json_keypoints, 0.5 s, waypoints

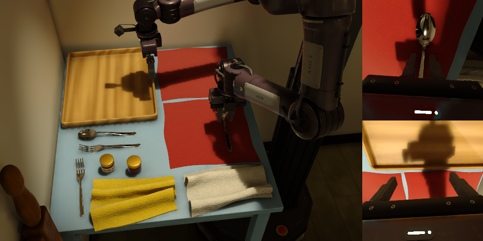R 407 -176 121, 0 0 -100, 7 -100 0, 110. L 178 32 44, 0 0 -100, -100 1 0, 26. Base. Camera 425 891 1039, -8 -65 -75, -99 12 0
{"right": {"points": [407.5, -175.8, 241.2, 402.4, -111.0, 121.2, 411.6, -240.7, 121.2]}, "left": {"points": [177.3, 32.0, 163.9, 154.8, 32.3, 43.8, 200.5, 32.0, 43.9]}, "base": [0.0, 0.0, 0.000]}

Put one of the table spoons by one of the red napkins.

{"right": {"points": [408.6, -176.3, 234.1, 385.0, -115.7, 114.2, 430.7, -237.3, 114.1]}, "left": {"points": [232.8, 53.1, 217.9, 210.3, 53.3, 97.8, 256.0, 53.0, 97.9]}, "base": [-0.1, 0.0, 0.000]}
